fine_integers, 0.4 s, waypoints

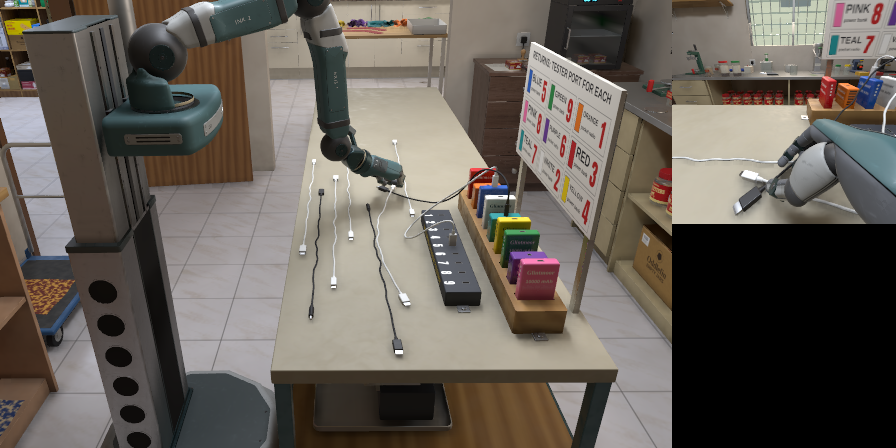R 567 264 40, 19 63 -75, 95 -30 0, 11, tips 15 28 124, 15 65 125, 6 43 75. Base. Camera 415 -1160 639, 0 89 -45, 100 -1 -1
56741,26435,4028,-20997,-15392,-7835,1092,1513,2825,12408,1517,6511,12509,645,4323,7469,0,0,0

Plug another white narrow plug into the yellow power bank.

56933,26871,3638,-20930,-15462,-7835,991,1518,2971,12407,1507,6376,12509,640,4316,7470,1,0,-1
